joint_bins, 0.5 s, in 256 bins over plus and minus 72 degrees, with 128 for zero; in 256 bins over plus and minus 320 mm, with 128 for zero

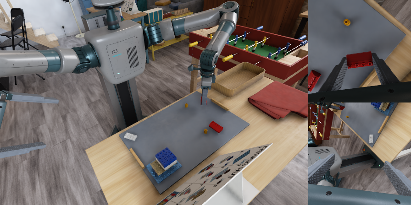R joints -40 124 38 67 162 -112 -12, 509 -443 387, -33 66 -67, 23 -64 -74, 128. L joints 111 52 -122 127 -88 70 114, 481 272 62, 0 0 -100, -69 73 0, 62. Torso joints 612. Camera 989 -353 732, -66 38 -65, 57 82 -10

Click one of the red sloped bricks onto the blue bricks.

128 128 128 128 128 128 128 255 124 96 141 107 140 130 67 101 128
